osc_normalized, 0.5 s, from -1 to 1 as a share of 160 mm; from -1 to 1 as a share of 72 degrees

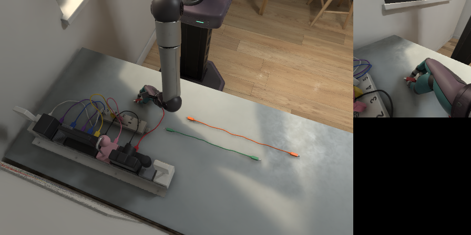R 520 -69 797, 32 -57 -76, -87 -49 0, 0, tips 15 38 123, 16 59 125, 7 44 66, -9 40 59, -21 40 54. Base. Camera 969 316 1797, -39 -17 -90, -37 93 -1

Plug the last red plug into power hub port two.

[-0.037, 0.009, 0.134, -0.001, 0.001, -0.060, 1.00, 0.000, 0.000, 0.000, 0.000, 0.000, 0.000, 0.001, 0.007, -0.020, -0.005, 0.010, -0.008, -0.007, 0.008, -0.018, 0.000, 0.000, 0.000]
